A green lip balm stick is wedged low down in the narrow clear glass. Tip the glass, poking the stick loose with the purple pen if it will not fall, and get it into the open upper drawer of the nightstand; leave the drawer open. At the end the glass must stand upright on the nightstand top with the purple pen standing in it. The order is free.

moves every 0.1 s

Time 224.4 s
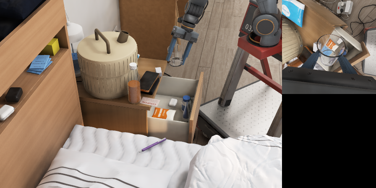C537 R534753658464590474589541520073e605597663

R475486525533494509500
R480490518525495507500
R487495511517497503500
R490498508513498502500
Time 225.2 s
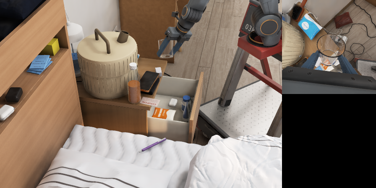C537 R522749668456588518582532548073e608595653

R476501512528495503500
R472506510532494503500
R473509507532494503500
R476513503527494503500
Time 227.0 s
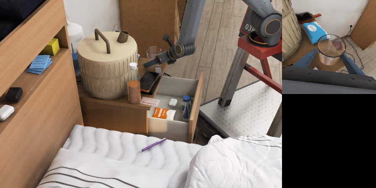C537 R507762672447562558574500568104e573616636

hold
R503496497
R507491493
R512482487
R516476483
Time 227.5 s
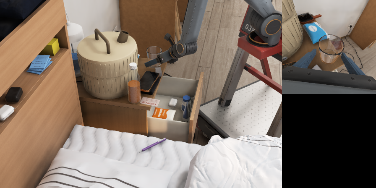C537 R509759670447562558574500568104e578613635

R519471479
R520471477499501501500
R517476471494503504500
R514485464488505506500
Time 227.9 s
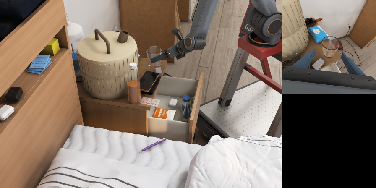C537 R517746658446563556575504566104e592604632

R508496456481507509500
R504504449475510512500
R501509445471512512500
R499510442469513511500
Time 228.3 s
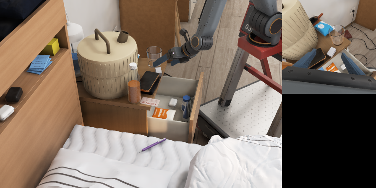C537 R520746641443569545579531553104e599601628

R499510440468514510500
R499511438468514508500
R498510438468515507500
R498510437468516505500
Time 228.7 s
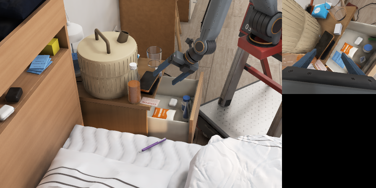C537 R519751613439576522579561510104e601602623

R498509437469516504500
R498509437469517502500
R497509437469517500500
R496510438470517499500
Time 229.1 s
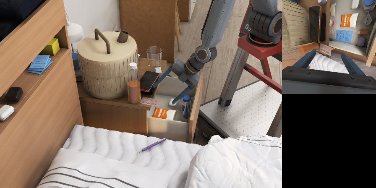C537 R518754587439579503573558464104e599605616

R496510439471518498500
R496509440472518497500
R497509440472518496500
R497510440473518495500
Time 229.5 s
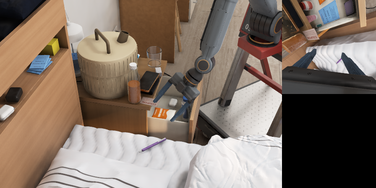C537 R516758562440579487560534427104e597610607

R497509445475518495500
R497508451478516495500
R498506463483511496500
R498504476489507497500
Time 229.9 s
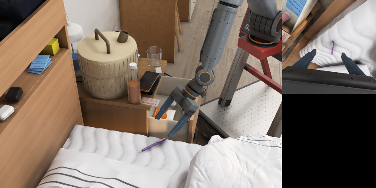C537 R515762542441577476542505410104e594616599

R499501489
R499500496
hold
hold
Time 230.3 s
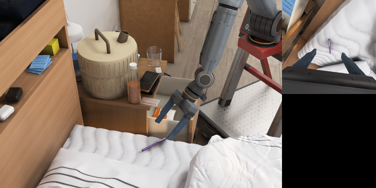C537 R515762539441577475540500408104e594617598

R498503500500500500460
R496506499500500500460
R493512497500500500460
R491516495
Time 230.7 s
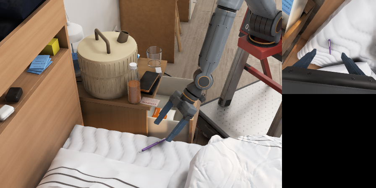C537 R513764538441577475540500408104e592619596

R489520495
R489519496
R491517496499501500460
R494515497499501500464
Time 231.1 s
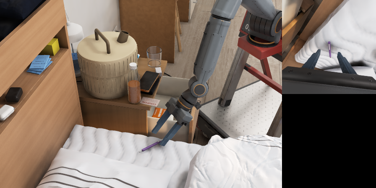C537 R509772537441577475540500408070e587626593

R497512498
R498509499
R499505499
R499504500
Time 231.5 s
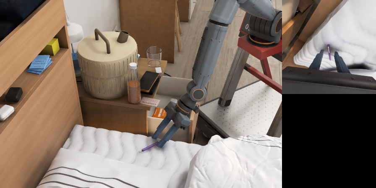C537 R508777536441577475539500408045e585629591

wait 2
R500501500500500500460
R500501500500500500460
R500501500500499500460
hold
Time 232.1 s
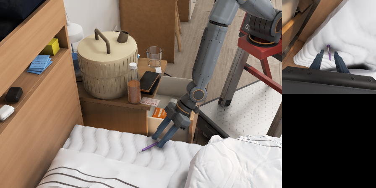C537 R508777536441576475539500408033e585630591

R500501499500500500467
R500501499500500500500
hold
hold
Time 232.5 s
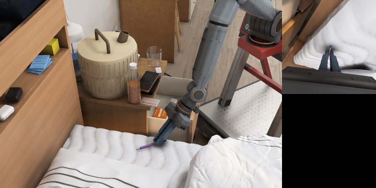C537 R508777536441576475539500408009e585630590

hold
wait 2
R500496500
R500491500
R500482503501499500500
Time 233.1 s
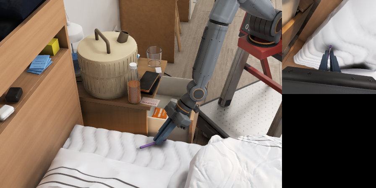C537 R508775536441576475539500408009e585629591

R501475508503498501500
R502470519507494502500
R503469530512491503500
R505470542517487504500
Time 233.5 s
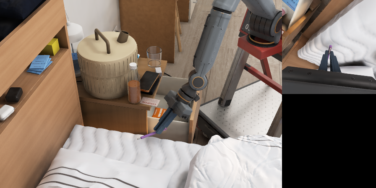C537 R509764543441577477546510412009e590619599

R507472549520485505500
R507473552522484505500
R507473554522483505500
R506474554522483504500
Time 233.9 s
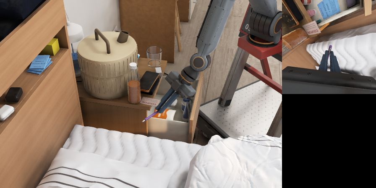C537 R512752564439578486563537432009e598608612

R505474555522483503500
R504475553522483503500
R503476554522483502500
R502477553522483502500
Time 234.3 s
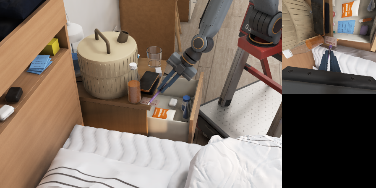C537 R514743584438579494574554460009e607599625

R501476553521483501500
R499477552520483501500
R497477551520483500500
R495476551521483501500
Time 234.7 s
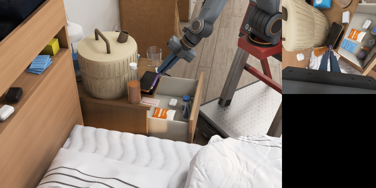C537 R514732608438578502578562501009e616594637

R494476551521483501500
R492476552522483500500
R491476554523484500500
R490478555525485499500
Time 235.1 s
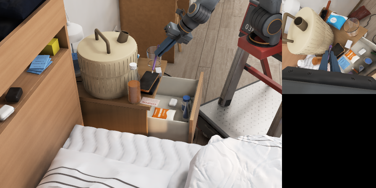C537 R511722630436576511574556538009e626591646

R489480557526485498500
R489483559528486495500
R489486559528487493500
R491492556527488490500
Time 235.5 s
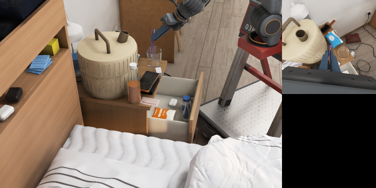C537 R507715654438574526565531569009e628591649

R493497551525490489500
R495499538519493491500
R497501525512495493500
R499500511
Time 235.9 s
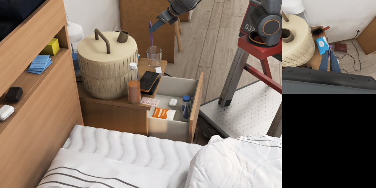C537 R506714671444573539559502581009e624591649

R500500503502499499500
R500500500501500500500
hold
hold
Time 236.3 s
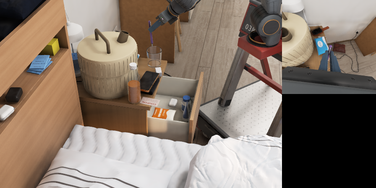C537 R506714672444573540558500581009e623591649

R500503500
R499507501
R499514501499500499500
R498520501
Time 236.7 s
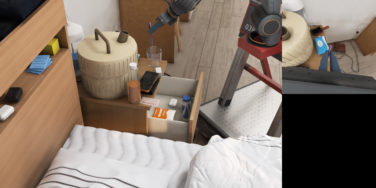C537 R505717672445574539558500581009e621592649

R498525502499500499500
R497528502499500499500
R497529502499500498500
R497528502499500498500
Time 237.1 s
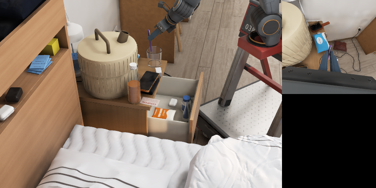C537 R504728673446575538558500581009e610594649

R498524501499500499500
R499521501
R500517501
R500512500499500499500
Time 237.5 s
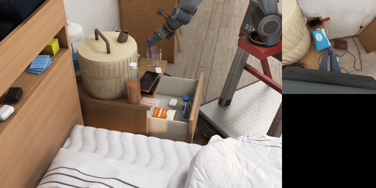C537 R504738674447576538558500581009e602597649

R500506500
R500503500
R500502500
hold
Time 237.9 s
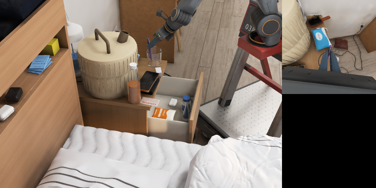C537 R504739673448577537558500581009e601598649

hold
R500502500500500500540
R500502500500500500540
R500502500500500500540
R500502500500500500540
R500502501500500500538
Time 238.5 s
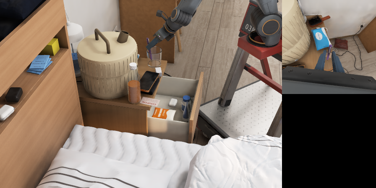C537 R504740673448577537558500581034e600598649

hold
hold
hold
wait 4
R501497499
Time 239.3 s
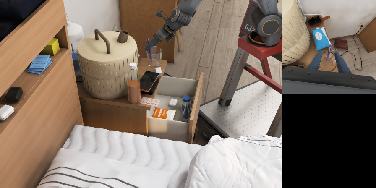C537 R504740674448577537558500581050e600598649

R504493497
R507486495
R511479492
R514472490
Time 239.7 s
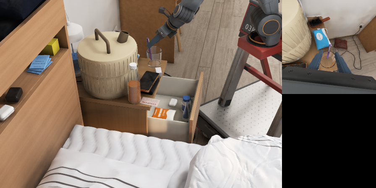C537 R507733671448577537558500581050e607595649

R515467489
R515465490
R514466491
R511472492
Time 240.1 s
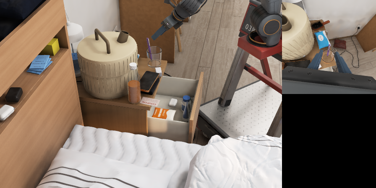C537 R513719667448577537558500581050e624591649

R508481494
R505489496
hold
hold
